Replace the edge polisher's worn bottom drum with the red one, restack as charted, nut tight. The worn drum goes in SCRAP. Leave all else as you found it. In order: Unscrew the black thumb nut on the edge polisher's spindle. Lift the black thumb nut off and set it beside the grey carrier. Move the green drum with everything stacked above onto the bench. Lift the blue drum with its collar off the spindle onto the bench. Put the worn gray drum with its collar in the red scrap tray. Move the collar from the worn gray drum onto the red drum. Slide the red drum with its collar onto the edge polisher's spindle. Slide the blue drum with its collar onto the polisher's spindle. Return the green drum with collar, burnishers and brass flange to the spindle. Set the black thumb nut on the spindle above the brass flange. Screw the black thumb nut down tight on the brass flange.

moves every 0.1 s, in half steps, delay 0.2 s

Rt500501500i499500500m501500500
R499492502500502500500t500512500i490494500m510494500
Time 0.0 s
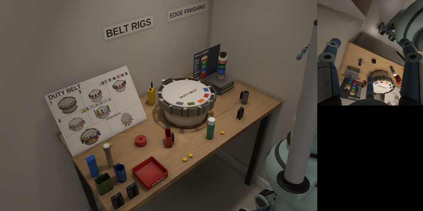C536 R662622483500600499419500441142t500418647i571541647m429541647e615531416

R496480502500506500500
R489478510500516500500t500510499i491495499m509495499
R481484521500530500500t500507499i491495499m509495499
R469496537500550500500t500506500i490495500m510495500
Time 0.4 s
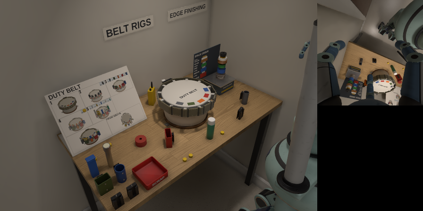C536 R660618484500600500416500446124t500430647i560535647m440535647e615531415

R456506551499572502500t500506500i490494500m510494500
R449512560501584503500t500506500i489494500m511494500
R447514564502590501500t500507500i490494500m510494500
R444514564500594500500t500508500i490494500m510494500
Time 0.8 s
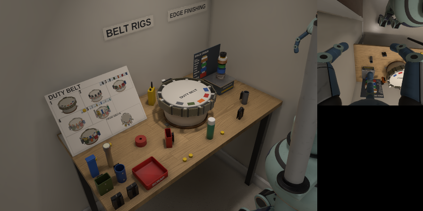C536 R652619494500600499400500492101t500438646i549528647m451528647e618530420

R444514564499592502500t500508500i490494500m510494500
R444514564501594503500t500509500i490494500m510494500
R445512563502592501500t500509500i491495500m509495500
R445512563502594501500t500511500i496497500m504497500
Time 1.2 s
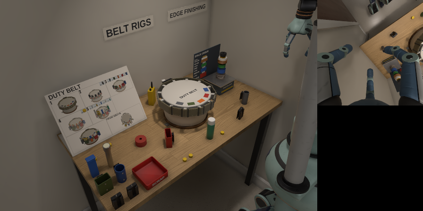C536 R640622508500600499419501559076t500448646i537521647m463521647e621532430

R444514564502594501500t500512500i497498500m503498500
R447514564502592501500t500501500i498499500m502499500
R444514564501594503500t500510498i484491495m516491495
R445514563501594503500t500504500i499500500m501500500
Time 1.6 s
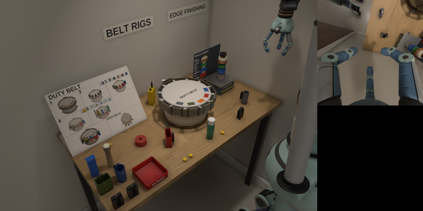C536 R628625523500600499476501597060t500460647i532518647m468518647e620534441

R445514563502594501500t500514498i487493496m513493496
R444514564502594501500t500500501i507504502m493504502
R444512564502594501500
R447512564502592501500
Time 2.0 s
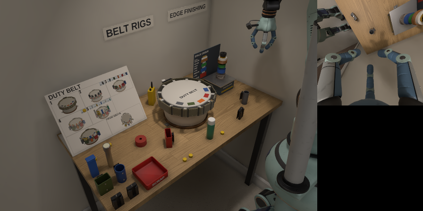C536 R615627537500600500545500589040t500469645i522513644m478513644e618540454

R447514564502592501500
R445514563499594502500
R445514563499592502500
R445514563502592501500
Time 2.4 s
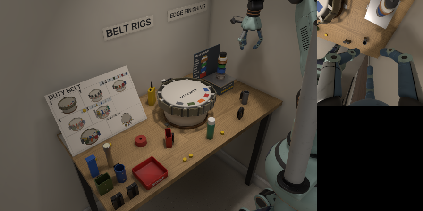C536 R602630552500600499595500531055t500464647i531518647m469518647e614548467

R445514563502594501500
R446514561500592500500
R448514562500590500500
R454516554502576501500
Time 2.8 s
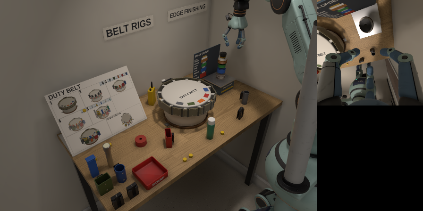C536 R591633565500600500596500471055t500464647i531518647m469518647e608561481

R465518540502556501500
R480522523500536500500
R490528513500520500500
R496522507
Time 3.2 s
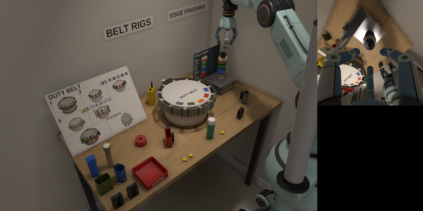C536 R583637574500600499573499432055t500464647i531518647m469518647e604575490

R499510502502502501500
hold
hold
R502502501
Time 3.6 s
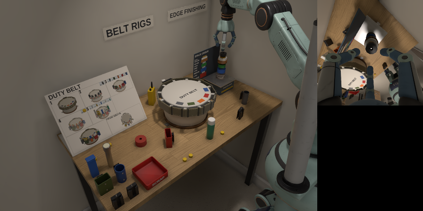C536 R583640574500600500571500429055t500464647i531518647m469518647e604576490

R504510505
R508522507
R508538507
R504548505
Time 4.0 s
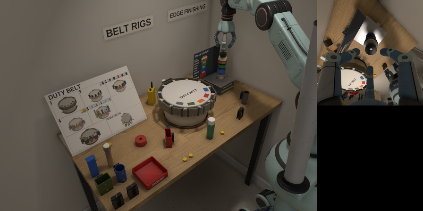C536 R584642575500600500571500429055t500464647i531518647m469518647e604577491

R501544503
R500532500
R501516498
R500504500
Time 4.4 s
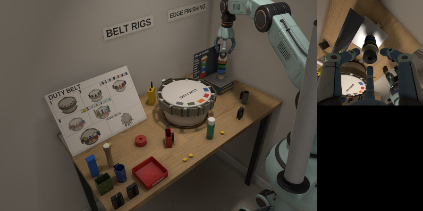C536 R584651576500600500571500429055t500464647i531518647m469518647e604579492

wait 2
Rt500505500i496498500m504498500
hold
Rt500505500i496497500m504498500
Rt500505500i496497500m504497500
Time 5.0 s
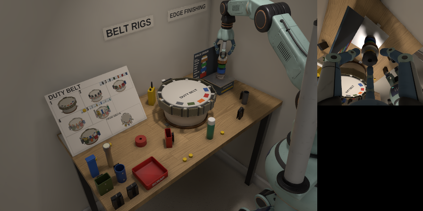C536 R584652576500600500571500429052t500467647i529517647m471517647e604579492

R499500502t500505500i496497500m504497500
Rt500505500i496498500m504497500
Rt500505500i496498500m504498500
Rt500505500i496498500m504498500
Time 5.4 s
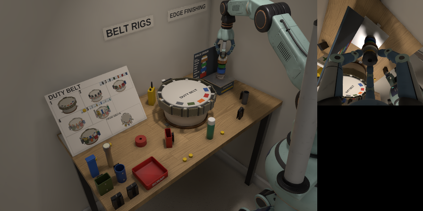C536 R584652576500600500571500429040t500473647i524514647m475514647e604579492

Rt500499500i496498500m504498500
Rt500505498i494497498m506497498
Rt500515493i483490491m517490491
R500500500t500525488i473484483m528484483
R500498500500498500500t500526487i470483480m530482480
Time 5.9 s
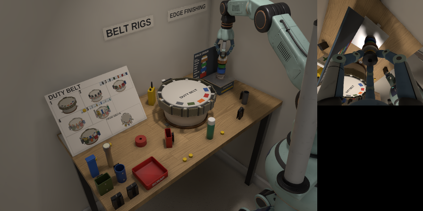C536 R584652576500600500571500429033t500476646i521512646m479512646e604579492

R500498500500488500500
R501498498500472500500
R501498498500456500500
R500498500500440500500i472482481
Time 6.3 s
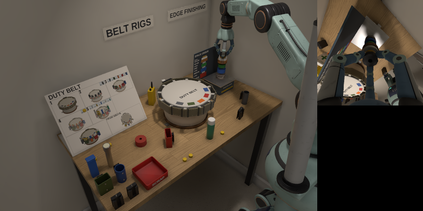C536 R584652576500600500580500440031t500477646i519512646m479511646e604579492

R501498498500420500500
R501498498500404500500
R501498498500398500500
R501496498500394500500
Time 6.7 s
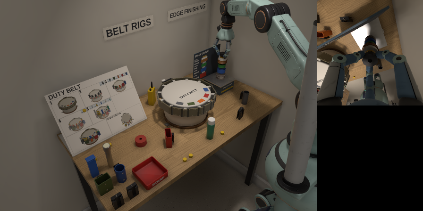C536 R584652576500600500599500490031t500477646i520512646m479511646e604579493

R501496498501392498500
R501498498503394499500i472481481m530484480
R501496498502394501500
R500496500500392500500
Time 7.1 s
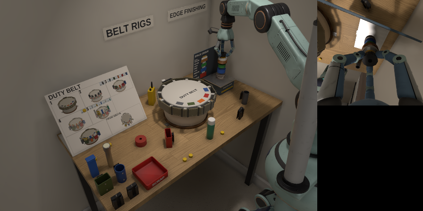C536 R584652576500600500577500564031t500477646i520512646m479511646e604579492

R500496500500394500500
R500496500500394500500
R500496500501394498500
R500496500503394499500
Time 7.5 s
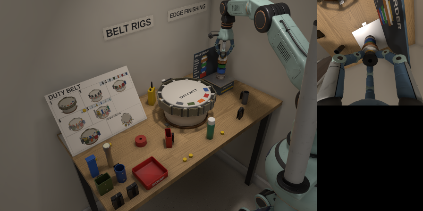C536 R584652576500600499507501600031t500477646i520512646m479511646e604579493

R500496500502394501500
R500496500500396500500
R500496500500396500500
R500496500500394500500
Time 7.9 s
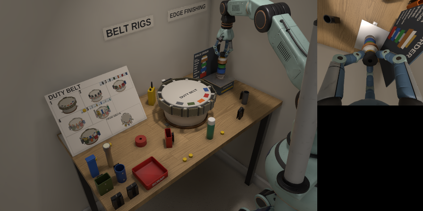C536 R584652576500600500433500574031t500477646i520512646m479511646e604579492

R500496500502396501500
R500496500502394501500
R500496500503394499500
R500496500501394498500
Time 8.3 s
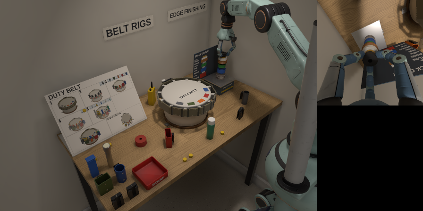C536 R584652576500600500400500504031t500477646i520512646m479511646e604579492

R500496500500394500500
R500496500500394500500
R500496500502394501500
R500496500502402501500
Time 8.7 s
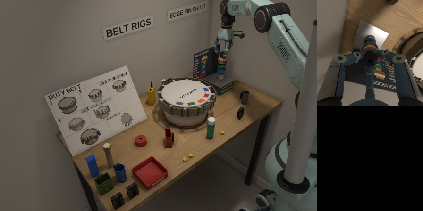C536 R584652576500600500428500431031t500477646i520512646m479511646e604579492

R500496500500438500500
R500496500500478500500
hold
hold
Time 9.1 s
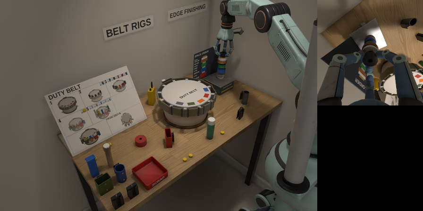C536 R584652576500600500468500405031t500477646i520512646m479512646e604579492

Ri473480480m530484480
hold
Rt500513495i485489492m516491492
Rt500501500i499500500m500499500
Rt500498500i501501500m498501500
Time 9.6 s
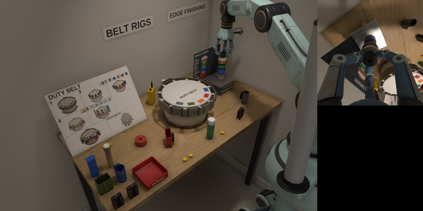C536 R584652576500600500468500405031t500477646i520511646m480512646e604579492

Rt500496500i503502500m497502500
Rt500495499i504502499m496502499
Rt500495500i504502500m496502500
hold
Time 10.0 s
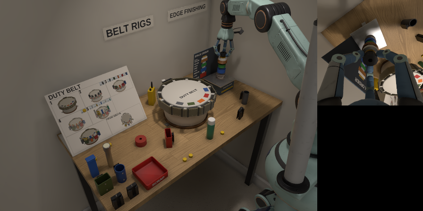C536 R584651576500600500468500405039t500473646i523514646m476514646e604579492

hold
R498500499500524500500
R498500499500566500500
R500500500500596500500
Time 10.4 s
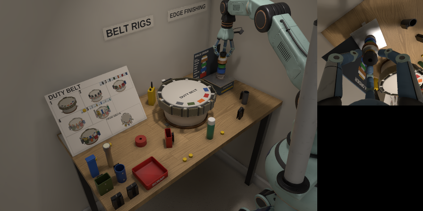C536 R584651576500600500466500406045t500470646i526515646m473515646e604579492

R500500500498604499500
R500500500497606501500
R500500500499604502500
R501500498500604500500
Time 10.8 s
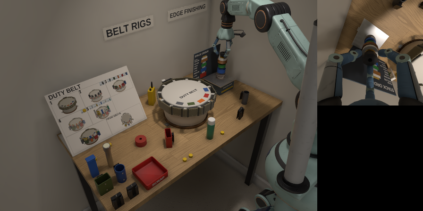C536 R584651576500600500413500451045t500470646i526515646m473515646e604579492

R500500500500604500500
R500500500500606500500
R502500501500606500500
R500500500499606502500
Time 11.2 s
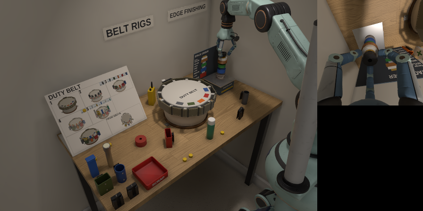C536 R584651576500600500407500537045t500470646i526515646m473515646e604578492

R500500500499606502500
R500500500498604499500
R500500500500604500500
R500502500500604500500
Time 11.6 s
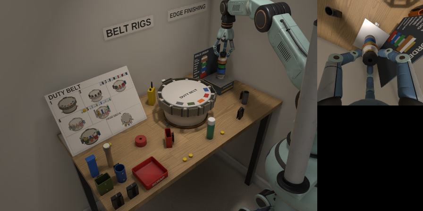C536 R584651576500600500453500588045t500470646i526515646m473515646e604579492

R500500500499604502500
R500500500499606502500
R500500500500606500500
R500500500500604500500
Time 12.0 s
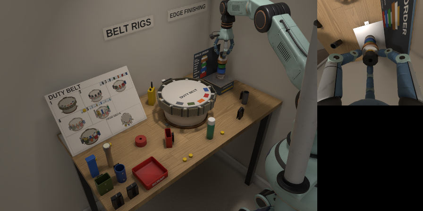C536 R584651576500600500539500592045t500470646i526515646m473515646e604579492

R500500500500604500500
R500500500500604500500
R500500500499604502500
R500500500499606502500
